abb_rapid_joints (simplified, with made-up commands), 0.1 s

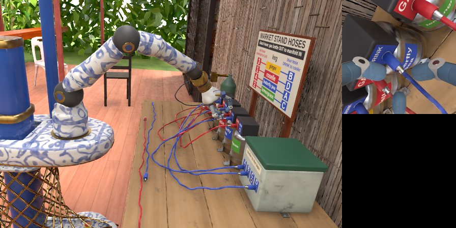R joints 23 42 47 89 112 -34 56, 721 75 198, 63 1 -78, -78 0 -63, 35, tips 0 -25 133, 21 12 133, -23 13 133. Torso joints 500. Base. Camera 404 -1019 606, 7 93 -36, 100 -4 7
MoveAbsJ [22.8,42.1,46.6,89.2,111.5,-33.6,56.1], v10, fine, tool0;
g_MoveTo 34.6;
Set_thumb [0.0,-24.8,132.9];
Set_index [21.1,12.4,132.8];
Set_middle [-23.0,13.4,132.9];
Set_torso [499.8];
Set_base [0.0,0.0,0.0];

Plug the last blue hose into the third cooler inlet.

MoveAbsJ [25.3,36.8,47.8,93.7,113.7,-34.4,58.2], v300, fine, tool0;
g_MoveTo 32.8;
Set_thumb [0.0,-24.4,132.8];
Set_index [21.6,12.8,132.6];
Set_middle [-21.5,12.8,133.2];
Set_base [0.1,0.0,0.0];
